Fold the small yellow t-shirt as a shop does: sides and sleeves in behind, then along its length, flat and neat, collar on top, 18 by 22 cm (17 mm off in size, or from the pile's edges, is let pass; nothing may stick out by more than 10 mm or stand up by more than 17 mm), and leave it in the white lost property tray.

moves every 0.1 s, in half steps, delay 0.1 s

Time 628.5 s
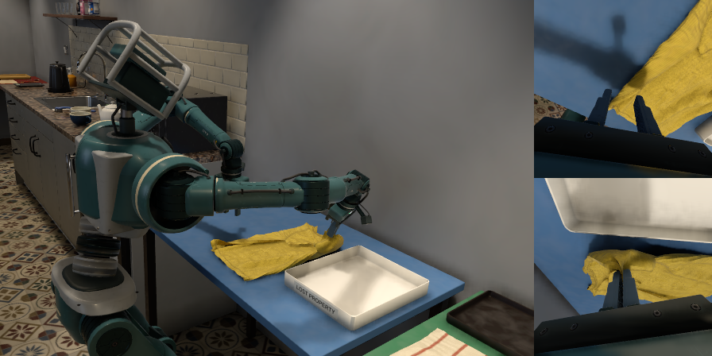C518 R557659587478592532440514421003e529596507 L476652608504600498583496445037e418569649

L471502481501518504500
L475502486501514504500
L480502488501512501500
L487502490501508501500
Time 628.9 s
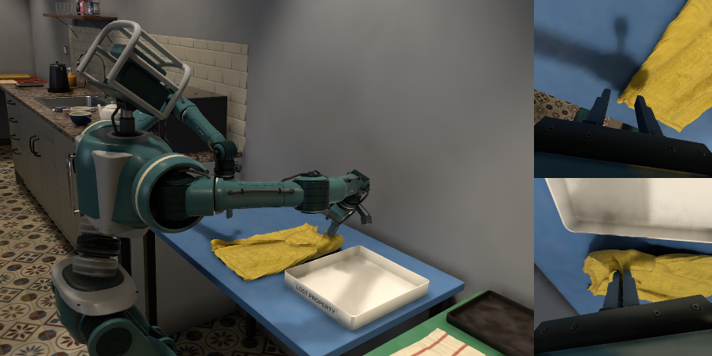C518 R557659587478592532440514421003e529596507 L470653604501600500576499435040e417567649

L493502496501506501500
L496500499
L499500499
hold
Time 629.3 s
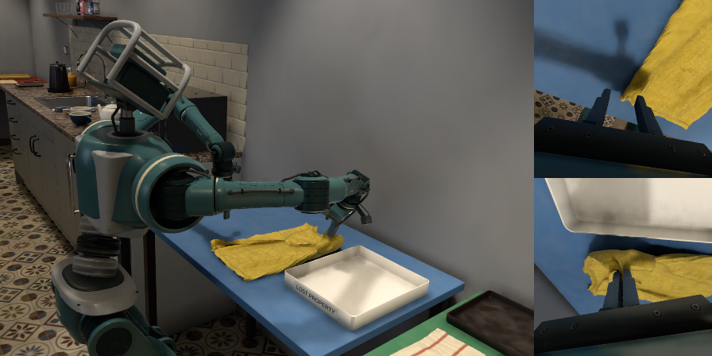C518 R557659587478592532440514421003e529596507 L469653603500600501574500432040e417566648

hold
R500496503
R497494506e497486503
R494490511500502497500e500488506
R493488513e499488504
